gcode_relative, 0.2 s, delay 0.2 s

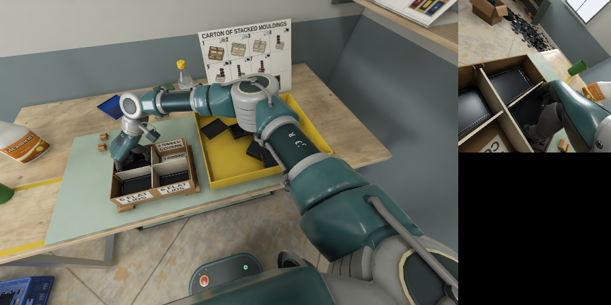R 501 203 54, 1 -1 -100, -41 91 -2, 43, tips 14 9 124, 19 91 126, 6 44 74, -10 40 66, -21 39 60. Base. Camera 123 -20 575, 55 -15 -83, -26 -97 0

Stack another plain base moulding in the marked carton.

G91 G1 X-0.1 Y0.3 Z8.0 A0.0 B0.0 C0.0 S26.2
M100 (thumb) 0.7 14.7 -1.0
M100 (index) 0.8 -13.4 -0.6
M100 (middle) 0.0 -0.1 -1.3
M100 (ring) 0.0 -0.1 -1.7
M100 (little) -0.4 -0.1 -1.2
